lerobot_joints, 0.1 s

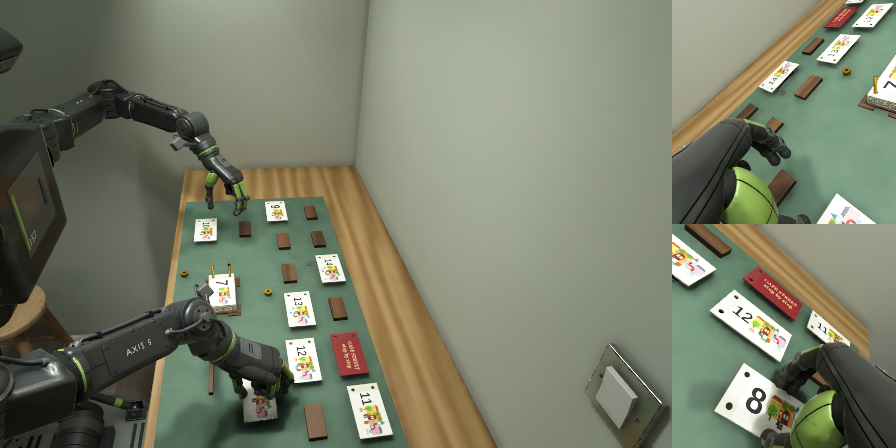R joints 95 66 -111 113 51 -52 63, 497 -293 858, 0 0 -100, 100 1 0, 43, tips 15 18 124, 24 76 126, 7 76 125, -10 40 65, -21 39 59. L joints 85 76 -88 117 89 -49 18, 439 249 924, -10 -19 -98, -89 45 0, 60, tips 15 -9 124, 23 -84 125, 6 -85 126, -10 -40 66, -22 -40 59. Torso joints 373. Base. Camera 482 -882 1587, 19 82 -53, 98 -19 6
{"right_j1.pos": 95.3, "right_j2.pos": 65.9, "right_j3.pos": -111.5, "right_j4.pos": 112.9, "right_j5.pos": 51.4, "right_j6.pos": -52.0, "right_j7.pos": 63.0, "right_grip.pos": 45, "right_thumb_x.pos": 15.2, "right_thumb_y.pos": 18.0, "right_thumb_z.pos": 124.4, "right_index_x.pos": 23.5, "right_index_y.pos": 76.4, "right_index_z.pos": 125.6, "right_middle_x.pos": 6.5, "right_middle_y.pos": 76.5, "right_middle_z.pos": 124.8, "right_ring_x.pos": -9.8, "right_ring_y.pos": 40.2, "right_ring_z.pos": 65.4, "right_little_x.pos": -21.1, "right_little_y.pos": 38.9, "right_little_z.pos": 59.0, "left_j1.pos": 85.4, "left_j2.pos": 76.0, "left_j3.pos": -88.4, "left_j4.pos": 117.0, "left_j5.pos": 89.0, "left_j6.pos": -49.4, "left_j7.pos": 17.8, "left_grip.pos": 63, "left_thumb_x.pos": 15.1, "left_thumb_y.pos": -9.1, "left_thumb_z.pos": 124.2, "left_index_x.pos": 23.5, "left_index_y.pos": -84.3, "left_index_z.pos": 125.3, "left_middle_x.pos": 6.4, "left_middle_y.pos": -84.5, "left_middle_z.pos": 125.6, "left_ring_x.pos": -9.9, "left_ring_y.pos": -40.4, "left_ring_z.pos": 66.1, "left_little_x.pos": -21.6, "left_little_y.pos": -39.5, "left_little_z.pos": 59.2, "t1.pos": 372.7, "forward.pos": 0.0, "left.pos": 0.0, "turn_left.pos": 0.0}

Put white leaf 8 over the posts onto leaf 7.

{"right_j1.pos": 95.2, "right_j2.pos": 65.9, "right_j3.pos": -111.5, "right_j4.pos": 112.9, "right_j5.pos": 51.3, "right_j6.pos": -51.9, "right_j7.pos": 63.1, "right_grip.pos": 28, "right_thumb_x.pos": 16.1, "right_thumb_y.pos": 28.9, "right_thumb_z.pos": 122.4, "right_index_x.pos": 23.5, "right_index_y.pos": 69.5, "right_index_z.pos": 124.7, "right_middle_x.pos": 6.5, "right_middle_y.pos": 69.7, "right_middle_z.pos": 123.8, "right_ring_x.pos": -9.8, "right_ring_y.pos": 40.2, "right_ring_z.pos": 62.6, "right_little_x.pos": -21.0, "right_little_y.pos": 38.9, "right_little_z.pos": 56.6, "left_j1.pos": 85.4, "left_j2.pos": 76.0, "left_j3.pos": -88.4, "left_j4.pos": 117.0, "left_j5.pos": 89.0, "left_j6.pos": -49.4, "left_j7.pos": 17.8, "left_grip.pos": 63, "left_thumb_x.pos": 15.3, "left_thumb_y.pos": -8.9, "left_thumb_z.pos": 124.8, "left_index_x.pos": 23.6, "left_index_y.pos": -84.2, "left_index_z.pos": 125.4, "left_middle_x.pos": 6.3, "left_middle_y.pos": -84.7, "left_middle_z.pos": 125.7, "left_ring_x.pos": -10.0, "left_ring_y.pos": -40.4, "left_ring_z.pos": 65.9, "left_little_x.pos": -21.4, "left_little_y.pos": -39.5, "left_little_z.pos": 59.3, "t1.pos": 372.7, "forward.pos": 0.0, "left.pos": -0.1, "turn_left.pos": 0.0}
